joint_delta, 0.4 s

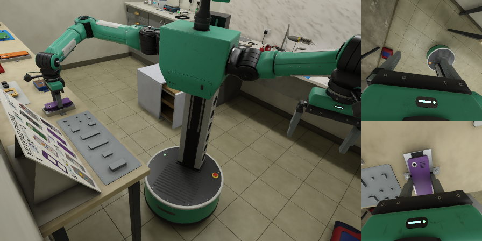R joints 82 91 -91 111 -95 82 -138, 438 -549 906, 0 -3 -100, -37 -93 3, 47. L joints 148 68 -131 95 111 -103 22, 512 496 1191, 0 0 -100, 0 -100 0, 110. Torso joints 617. Base. Camera 1050 346 1521, -75 -30 -58, -43 90 9

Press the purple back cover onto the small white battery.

R497498499502494497506490 B500500500
